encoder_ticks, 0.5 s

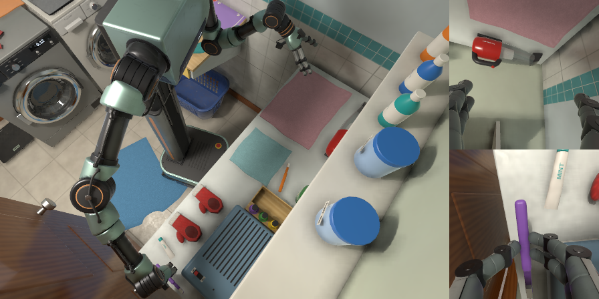R joints -23 67 57 83 -57 -101, 250 -718 937, 1 -2 -100, 41 91 -1, 9, tips 0 -13 145, 12 13 146, -12 14 146. L joints 0 1 136 1 -87 -89, 520 239 1207, 76 0 -64, 0 100 0, 126, tips 0 75 145, 12 -74 147, -12 -74 147. Torso joints 920. Base. Camera 433 -559 2033, -12 35 -93, 94 33 0
1782,2808,2699,2996,1402,896,9,0,-13,145,12,13,146,-12,14,146,2051,2063,3600,2056,1061,1038,126,0,75,145,12,-74,147,-12,-74,147,920,0,0,2048

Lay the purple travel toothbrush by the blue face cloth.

1807,2790,2681,2974,1395,885,0,0,-3,141,12,5,143,-12,6,143,2041,2060,3594,2054,1078,1036,126,0,75,145,12,-74,147,-12,-74,147,938,0,0,2048
